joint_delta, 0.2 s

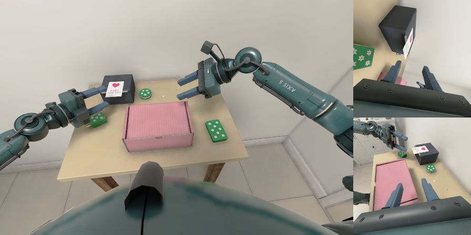R joints 49 44 -49 101 -87 56 -47, 510 -84 150, 24 79 -57, 97 -18 16, 49. L joints 27 55 -44 100 -60 15 24, 554 182 110, 68 -70 -20, 11 -17 98, 56. Torso joints 373. Base. Head -8 50. Camera 106 -11 496, 64 -9 -77, -14 -99 0

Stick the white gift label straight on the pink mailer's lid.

R500500500499500500500500 L529520426500499402608500 B500500500
